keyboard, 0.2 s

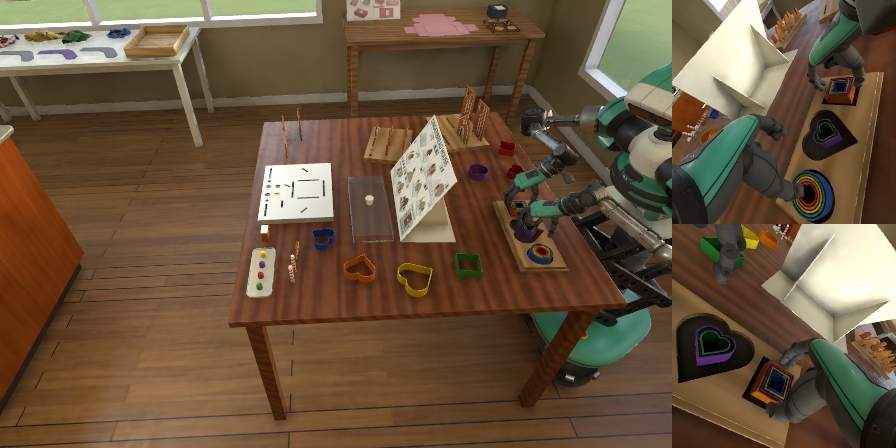R 646 982 1156, 1 100 0, -100 1 3, 62, tips 15 8 125, 24 85 125, 6 85 125, -10 40 60, -21 39 54. L 621 926 966, 0 100 0, 74 0 -67, 77, tips 14 -1 125, 24 -93 126, 6 -93 125, -10 -40 66, -21 -40 59. Base. Camera 1033, -2 68 73, 100 3 0

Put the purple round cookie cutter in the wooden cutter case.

R> a3 r22 w9 z8 thumb 0 -6 0 index 0 6 0 middle 0 6 0 L> x1
